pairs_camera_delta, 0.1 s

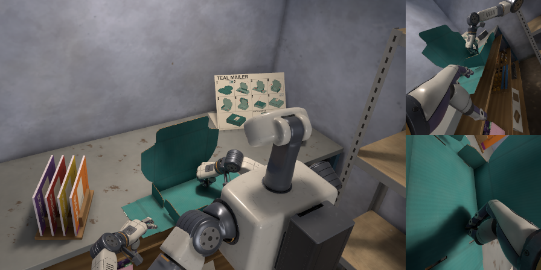R 7 213 1643, -5 56 83, -99 -12 1, 0, tips 12 31 123, 21 41 122, 6 43 122, -10 43 56, -22 42 51. L -209 376 1342, 13 54 83, -47 77 -43, 96, tips 15 12 122, 24 -106 124, 6 -106 125, -10 -40 66, -21 -39 60. Base. Camera 1923, 8 -84 -54

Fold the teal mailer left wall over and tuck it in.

R: position x=+0 y=+9 z=+8 rotation rx=-0.9 ry=+0.4 rz=-0.4 thumb thumb_x=+7 thumb_y=+38 thumb_z=-19 index index_x=-5 index_y=-13 index_z=-8 middle middle_x=-2 middle_y=-15 middle_z=-10 ring ring_x=+0 ring_y=+0 ring_z=+0 little little_x=+1 little_y=-1 little_z=+1 | L: position x=-35 y=+12 z=+0 rotation rx=+7.6 ry=-2.1 rz=-5.9 thumb thumb_x=+0 thumb_y=+0 thumb_z=+0 middle middle_x=+0 middle_y=+0 middle_z=+0 ring ring_x=+0 ring_y=+0 ring_z=+0 little little_x=+1 little_y=+0 little_z=-1 | base forward=+0 left=+0 turn_left=+0.0
